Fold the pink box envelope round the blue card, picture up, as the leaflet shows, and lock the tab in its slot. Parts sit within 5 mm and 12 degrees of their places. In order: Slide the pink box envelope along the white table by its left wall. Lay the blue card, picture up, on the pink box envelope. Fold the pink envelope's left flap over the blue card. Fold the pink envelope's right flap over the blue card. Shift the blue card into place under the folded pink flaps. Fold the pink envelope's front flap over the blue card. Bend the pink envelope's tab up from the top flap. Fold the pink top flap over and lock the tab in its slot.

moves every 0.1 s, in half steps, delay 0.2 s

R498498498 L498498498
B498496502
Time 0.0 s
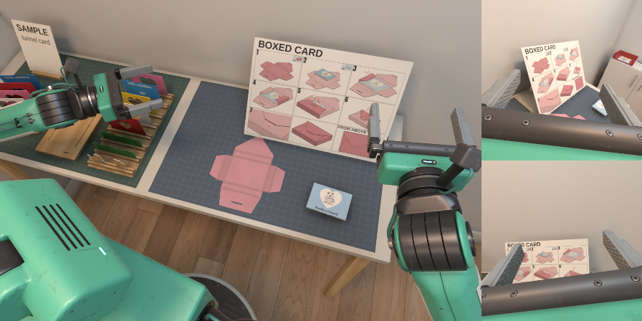C559 R560611336516507598599495484110e588682242 L443645386594507533533496406110e303672366

B492486508
B485472517
B478459524
B474452528
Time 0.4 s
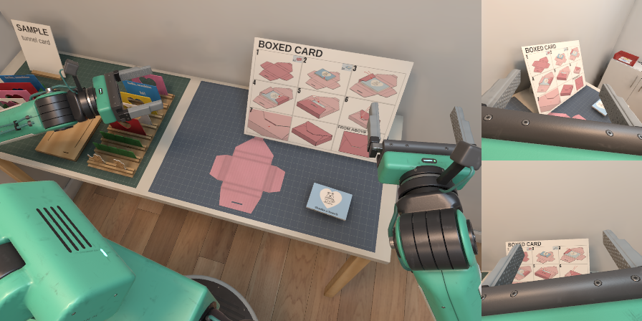C559 R561611335514507599599495486110e592682240 L442646383593507535535496407110e304672358

B473449529
B474450529
R498500502 B477457525
B483468519
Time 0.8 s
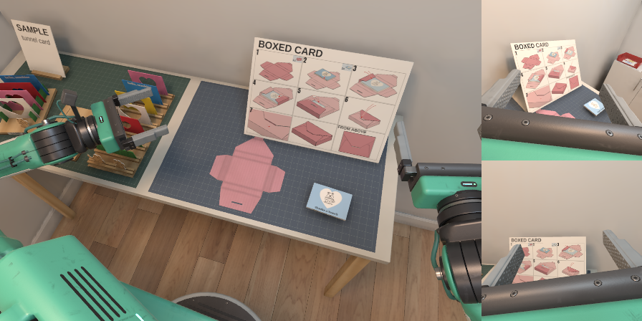C559 R570611326506507600600495495110e608682236 L448645364590507543543496410110e311672329

B490481511
hold
hold
hold
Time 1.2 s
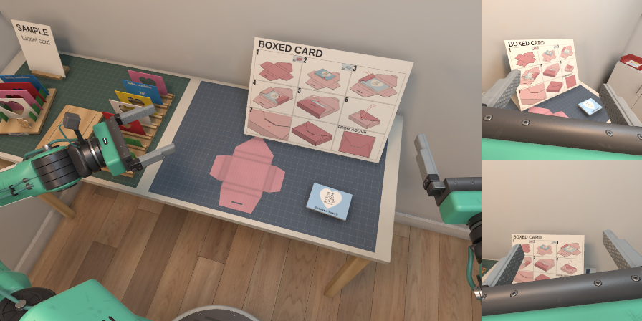C559 R574611323502507600600496498110e615682234 L451645356588507546547496412110e315672316

hold
hold
hold
hold
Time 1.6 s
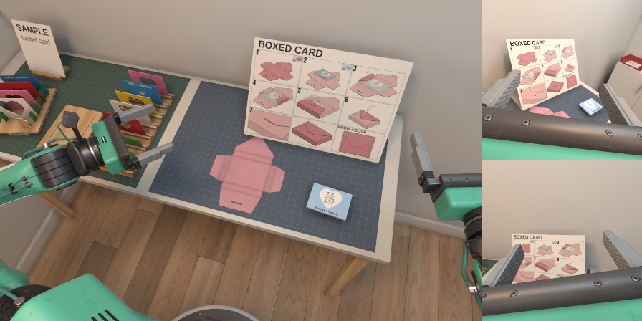C559 R573611323502507600600495498110e614682234 L450645356588507546546496411110e315672316

hold
R488536516491490493496 L493504505508502487496
R480574531480480489500 L488508512518504473500
R474596540476472485500 L486516512524510470500
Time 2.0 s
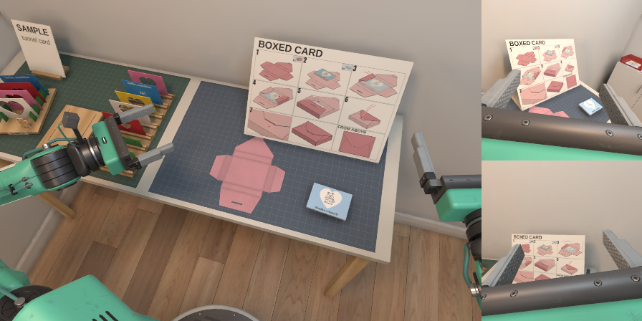C559 R572614325500509600600494501107e614683234 L449645357589503546546496411106e314673315

R472600541474468486500 L485520510524514474500
R471606539473466484500 L487526506525518480500
R471610537473464484500 L488532504528522486500
R471612535476462485500e486534514 L492538503527526492500e501516496
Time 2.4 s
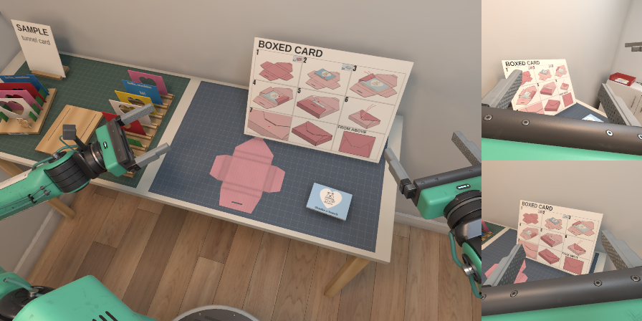C559 R567635334480529594596485525106e612690232 L447649360591479536537504407106e312684308

R472612532476460485500e485534520 L496542501524532498500e503492510
R476612530476460485500e485530524 L502548500520536509500
R477608526476460485500e486524530 L504554499515536518500
R479606521476458487500 L508560503510536527500
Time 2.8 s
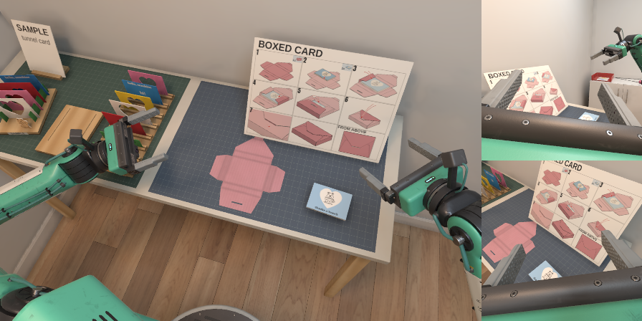C559 R562659341460547578583482553106e610697236 L446658361596473511516520403106e313683309

R483600519476458487500 L513562504507538533500
R486594514478458489500 L520564509502536540500
R488586512480460491500 L522564513499530545500
R489578508481462495500 L525562517497524549500
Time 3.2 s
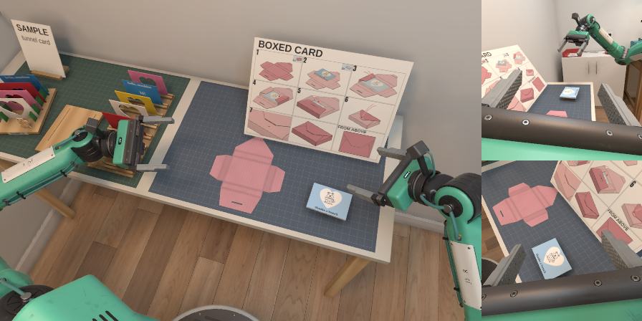C559 R558681346444563554561487578106e607701243 L449672362598495483485525404106e318679319

R491570505481462497500 L528558522497518551500
R493562505484464498500 L532552526497512551500
R495550505488470500500 L533548530497506551500
R496530501494482501500 L535542533499500549500e559464560
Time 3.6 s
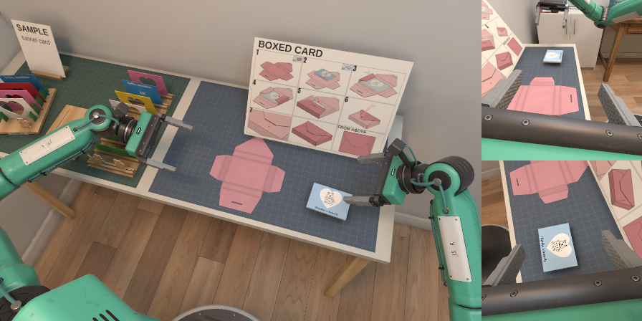C559 R556696348434570528537497593106e603704252 L455685367590529469464514408106e328675332

L536536535502496544500e561464556
L536532537504492538500e560466550
L536530539505490534500
L534524539506486529500
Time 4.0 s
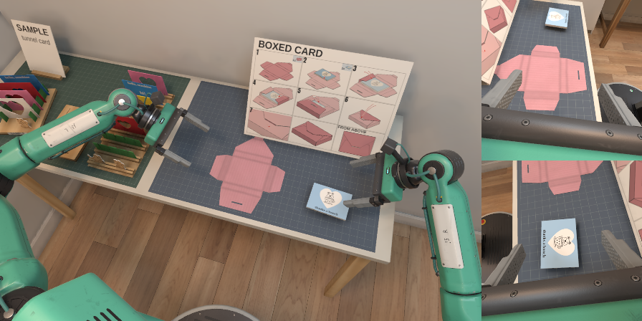C559 R556700348432570521529500596106e602705254 L462693375577556470463502407106e340668343

L532518536508486525500
L519510521506490515500
hold
L498498500
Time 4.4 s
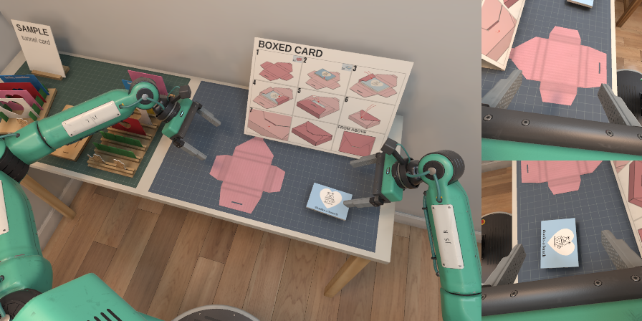C559 R556700348432570521529500596106e602704254 L469698382568570479470500404106e349663349

hold
hold
hold
L499498496
L499498494
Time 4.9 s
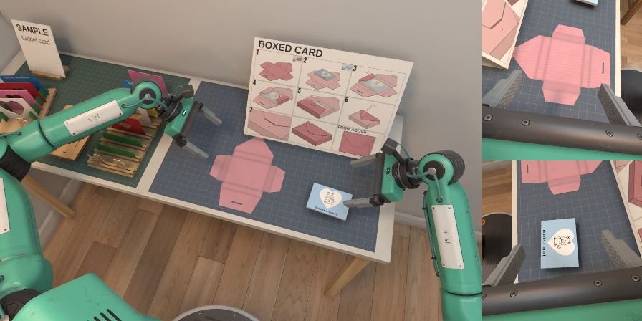C559 R556700348432570521529500596106e602704254 L469698382568571480471500404106e349663349

hold
hold
hold
R491526495500504498500 L507534493
R481552493500508498500e489530481 L514570486500502500500
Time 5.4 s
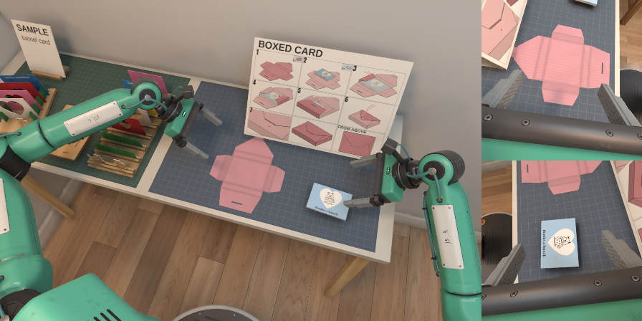C559 R556700348432570521529500596106e602704254 L469698382568570480471500404106e349663349

R474568490500508500500e488538471 L517590481
R475570492500510500500 L518590483
R478562491500508500500 L514582486
R483550492500506500500 L512566488500500502500e517522506
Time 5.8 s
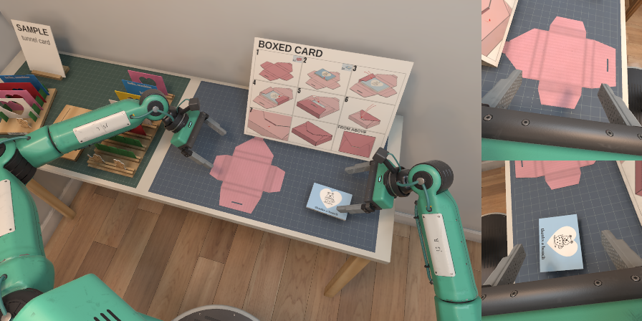C559 R552711347434571524534500594106e600711248 L472712379568570479470500405106e351670350

R487536496 L509546493
R492526499 L505530495
R496518501 L502520498
R498512500 L502514498
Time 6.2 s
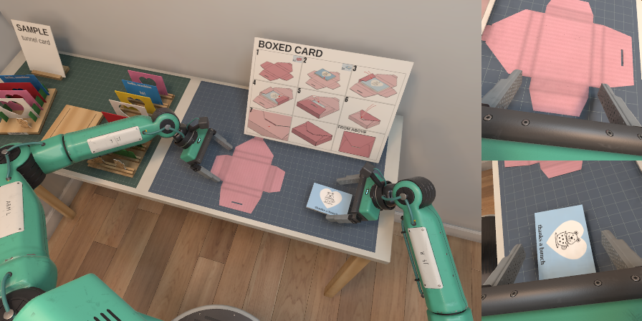C559 R549721346435571527538500593106e599714245 L475725377567571479470500405106e353674350

hold
hold
L501504496500502500500
hold
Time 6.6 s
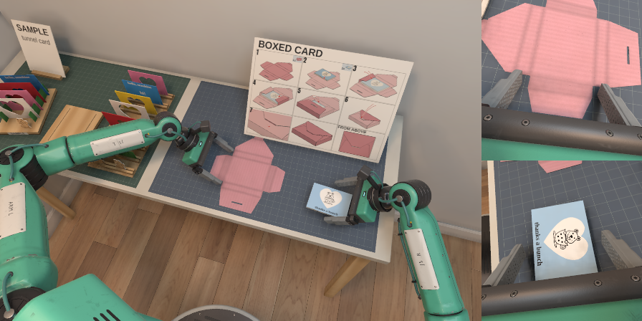C559 R548724346435571527538500593106e598715244 L475727377567571479470500405106e354675350

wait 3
R498498498
R498496498
hold
hold
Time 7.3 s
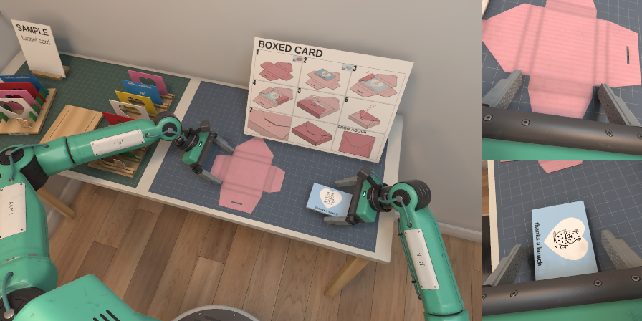C559 R548724346435571527538500593106e598715245 L475727377567571479470500405106e354675350

hold
R500498498500500500469 L501504496500500500482
hold
hold
R500500500
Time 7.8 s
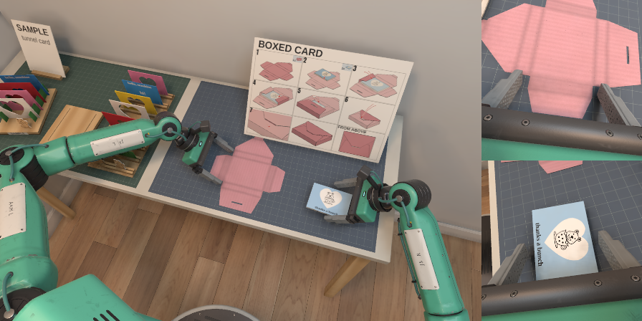C559 R548723346435571527538500593079e598715245 L475727377568571479470500405090e354675350

hold
R500500500500500500495
R498490500 L496504488
R494474501 L490504471
R490464499 L483504452
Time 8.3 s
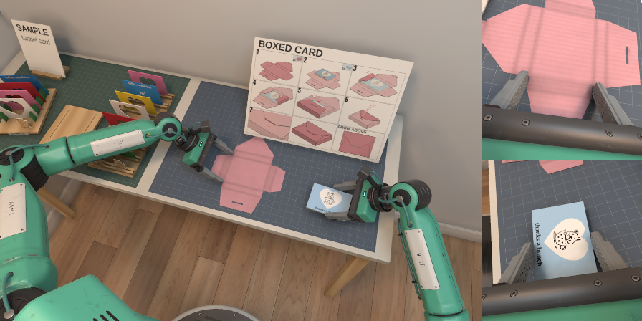C559 R548723346435571527538500593079e598715245 L475727377568570479470500405090e353675350

R488464500 L478504436
R482476499 L477502429
R470488500 L475502425
R453498499 L475502427
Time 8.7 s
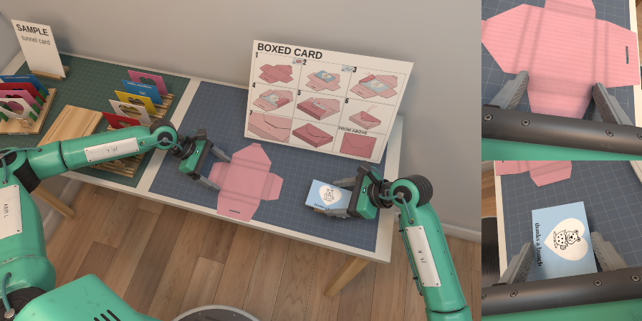C559 R546717346435571527538500593079e599713247 L472727367568570479470500405090e347675347

R437500495500498500500 L475502429e471488482
R420500494500496500500 L479500438
R408502493500496500500 L483500450
R400502491500496500500e465528537 L489500465
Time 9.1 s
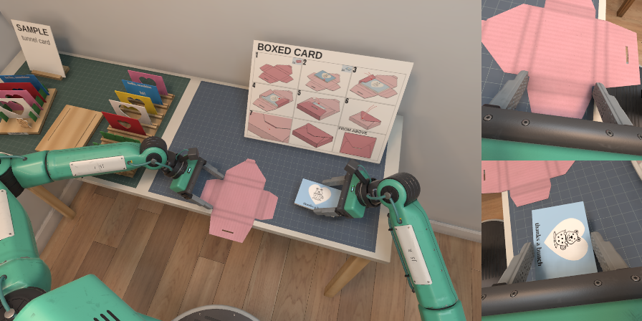C559 R536717346434571526537500593079e596715251 L467727353568571479470500405090e340672342

R393502489
R389502488500496500500 L499498494500502500515
R387502488
R393502489500496500500 L496492499
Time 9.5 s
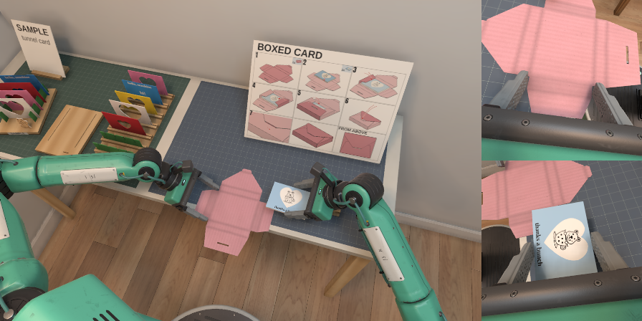C559 R514718344434571524534500594079e589721259 L465727347568571479470500405090e338672341

R399502489502496502500 L486486500
R412500491502496502500 L478480501494494503460
R424500491e455520535 L475480498487484506460
R447500494500498500500e463514526 L479482493477474507460
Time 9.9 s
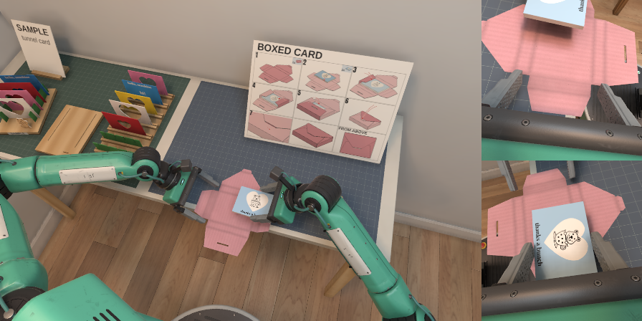C559 R492718342433571522531500595079e579725268 L463726347567571478470500405104e336671340

R475500494 L484488490467464511481
L488490490460456514500
L488490490458454514500
L488490490458452514500
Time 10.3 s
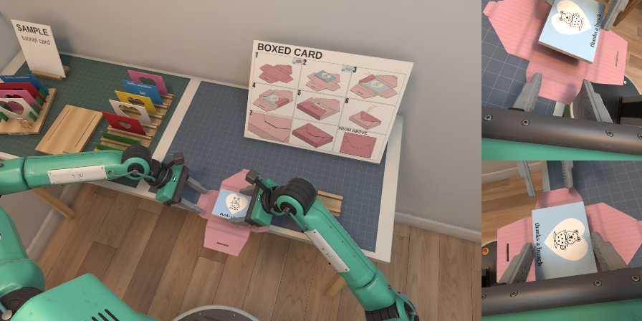C559 R483719341433571521530500595079e575727272 L459723346567571479491479403054e332668337

L486490488454448517500
L488492488450444517500e491480495
L488492490448444518500
L488490488444438518500
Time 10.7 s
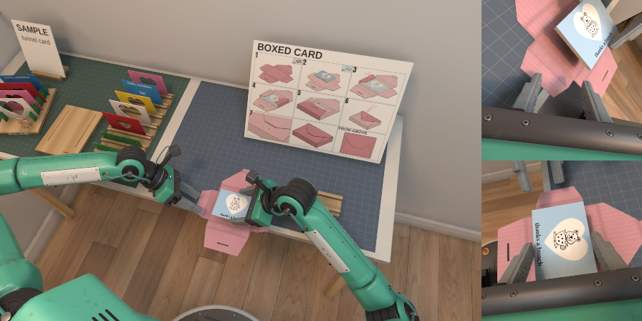C559 R483719341433571521530500595079e575727272 L456721344566572480529450418054e330665335

L484490484436430522500
L486490486446440518500
L495494491471468510500
hold
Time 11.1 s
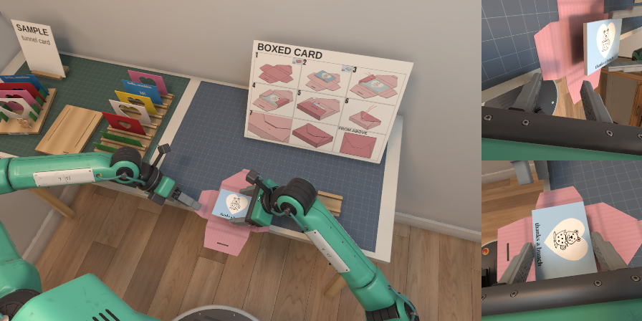C559 R483719341433571521530500595079e575727272 L453719342565573479566432467054e327662333

hold
L500498500
R494506501 L502506498
R485522506500498500500 L505522495
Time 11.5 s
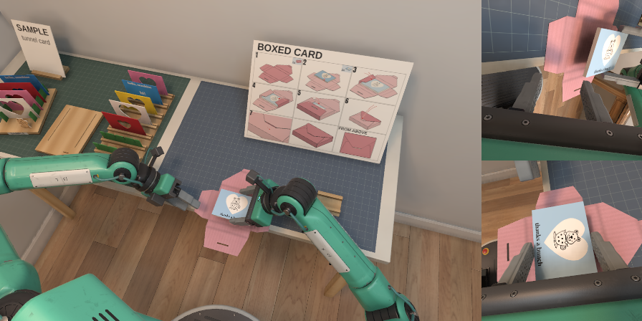C559 R483719341433571521530500595079e575727272 L453719342565573479570432478054e327662333

R483532507 L507534493
R490530501500498500500 L507536493
R498526498 L517526491e519504517
R501492496 L503502495
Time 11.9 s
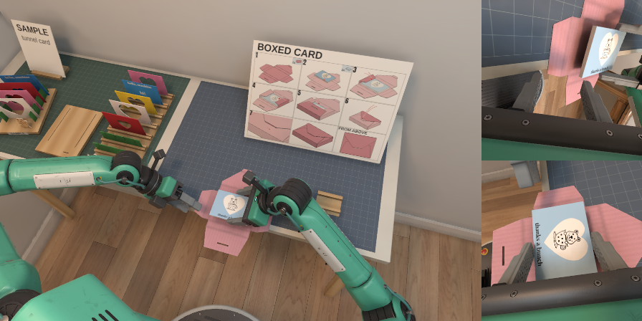C559 R480724343433571520529500596079e573729271 L453724341565573479570432478054e328664334

L502500498
hold
hold
hold
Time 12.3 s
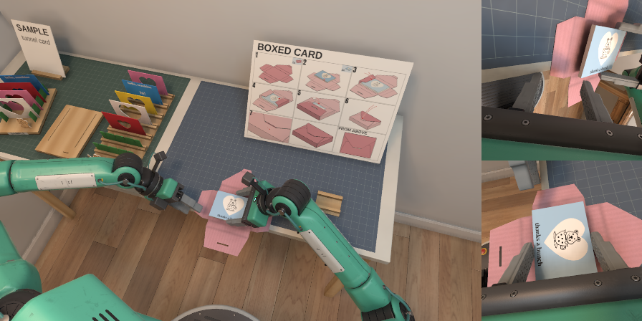C559 R480723342433571520529500596079e573729271 L453724341565573479570432478054e328664334

R502506500 L501498496
R500516500 L501502494
R500520500 L503510493
R498518498 L509518495
R500512498 L521514493
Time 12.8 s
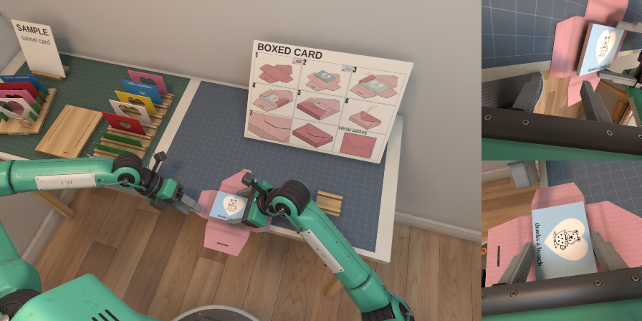C559 R480726343432571520529500596079e573730270 L454724340565573479570432478054e329664334

L529502490
L523484493
L512468496
L508462499
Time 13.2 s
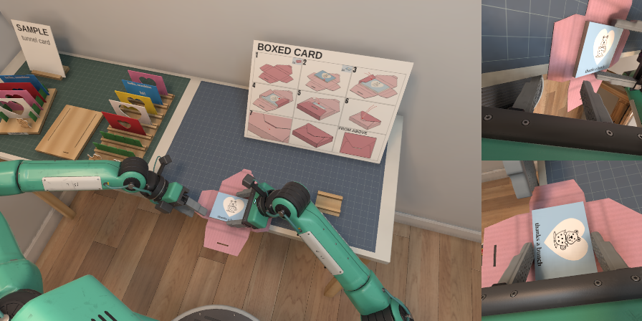C559 R480727343432570521529500596079e573730270 L458726339565573479570432477054e333665338

R498508498 L512462502
L524464513
L536468523
L547472529
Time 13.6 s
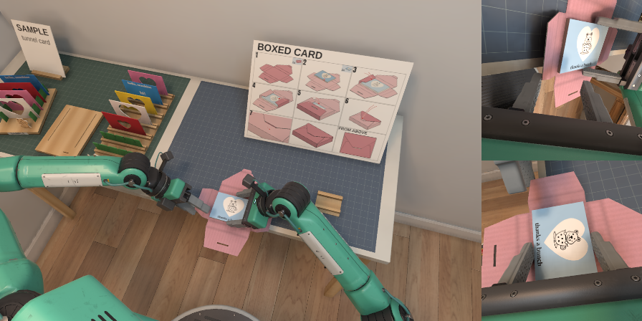C559 R480727343432570521529500596079e573730270 L460719339565573479570432477054e334662339

L554478535e552484539
L556488534e558488538
L555496532500498500500e558502534
L545504520e544508526
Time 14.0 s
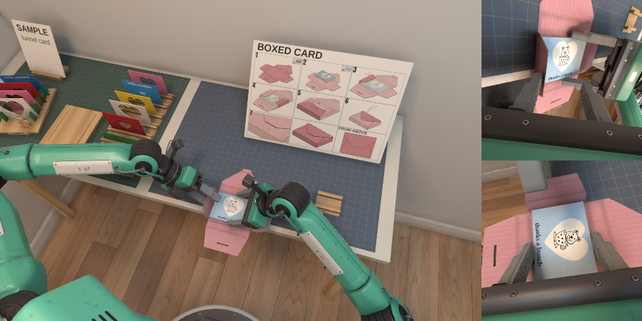C559 R480727343432570521529500596079e573730270 L470714346565573479570432477054e345660347

L535510507e535508519
L524516498e524510513
L514520498e515510508
L508522497e509508505
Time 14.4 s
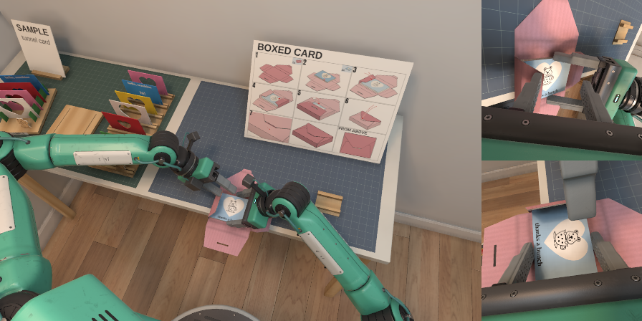C559 R480727343432570521529500596079e573730270 L479715350565573479570432478054e352661351

L504518497
R500500498 L502506498
R502494498 L500494498
R507492495 L500490498
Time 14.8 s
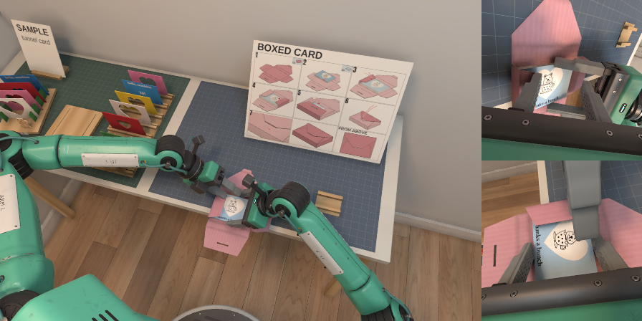C559 R480727343432570521529500596079e573730270 L481719349565573479570432478054e354662352

R511494494
R509500495 L499502496
R504506497 L500508498
L502512498
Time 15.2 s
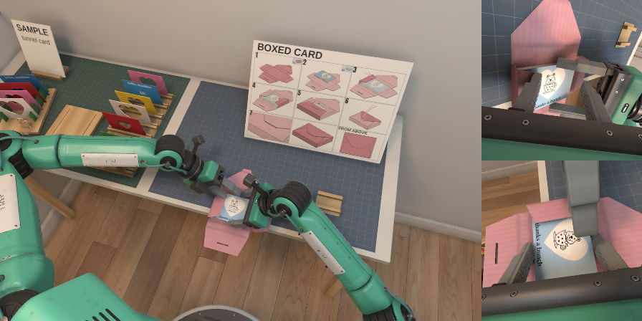C559 R482726342432571520529500596079e574729269 L480718349565573480570432478054e353662352

L504510497
hold
L502506498
hold
